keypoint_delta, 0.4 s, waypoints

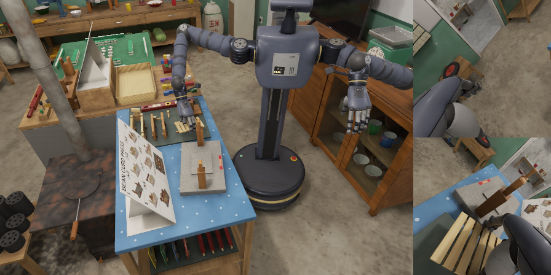R -139 878 1124, -5 100 -1, 37 1 -93, 93, tips 15 -7 124, 24 101 125, 6 101 126, -10 41 59, -22 41 53. L 504 660 823, 0 100 0, 13 0 99, 96, tips 15 12 123, 21 -106 124, 4 -106 125, -13 -107 122, -28 -104 102. Base. Camera 957, -3 65 75, 100 5 0

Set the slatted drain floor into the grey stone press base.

R450475431480501463530499530t500508501i500494502m500498500r500500501l500500500 L499500500 B500500500
